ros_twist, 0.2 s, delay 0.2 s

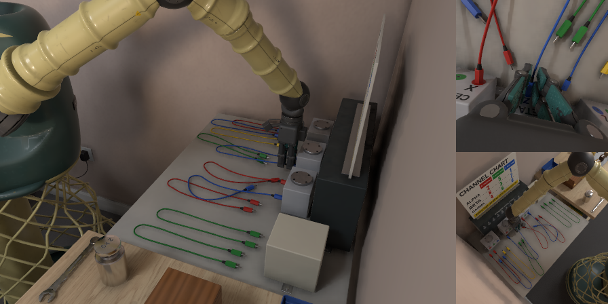R 825 -248 48, -1 0 -100, 60 80 0, 13. Base. Camera 401 -1113 709, 21 81 -55, 97 -26 0

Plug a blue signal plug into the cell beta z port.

twist: {linear: {x: -0.017, y: 0.011, z: 0.000}, angular: {x: 0.00, y: 0.00, z: 0.00}}
gripper: {position: 0.000}
cmd_vel: {linear: {x: 0.000, y: 0.000}, angular: {z: 0.00}}
